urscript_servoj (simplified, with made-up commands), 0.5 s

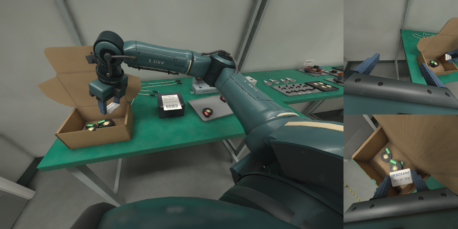R joints 97 26 -80 96 -96 82 32, 514 -24 120, 32 25 -91, 62 -78 0, 56. L joints 83 77 -58 99 -76 57 -12, 545 341 232, 72 -48 -50, -56 -83 -1, 110. Torso joints 252. Base. Head -31 40. Camera 102 -43 369, 66 -39 -65, -51 -86 0
right: servoj([1.6854, 0.4544, -1.3926, 1.6799, -1.6719, 1.4309, 0.5664])
right: rq_move(126)
left: servoj([1.4555, 1.3396, -1.0114, 1.7347, -1.3277, 0.9900, -0.2146])
left: rq_move(0)
set_torso([0.252])
set_base([0.000, 0.000, 0.0000])
set_head([-0.5355, 0.7046])

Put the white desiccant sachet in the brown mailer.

right: servoj([1.6851, 0.1528, -1.3865, 1.3014, -1.6471, 1.3828, 0.2965])
right: rq_move(131)
set_base([0.000, 0.000, -0.0001])
set_head([-0.5342, 0.7042])
